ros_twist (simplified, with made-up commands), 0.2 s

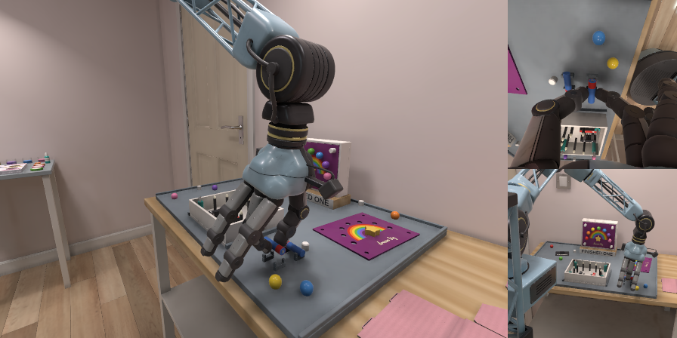R 707 -203 65, -2 17 -99, -98 -21 -1, 9, tips 0 -18 176, 30 115 165, 0 14 178, -30 111 168. Camera 521 -548 280, 39 90 -22, 92 -40 -1

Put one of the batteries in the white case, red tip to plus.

twist: {linear: {x: -0.009, y: 0.083, z: 0.087}, angular: {x: 0.00, y: 0.02, z: 0.00}}
gripper: {position: 0.000}
thumb: {thumb_x: 0.000, thumb_y: 0.000, thumb_z: 0.000}
index: {index_x: 0.000, index_y: -0.018, index_z: 0.011}
middle: {middle_x: 0.000, middle_y: 0.000, middle_z: 0.000}
ring: {ring_x: 0.000, ring_y: 0.000, ring_z: 0.000}
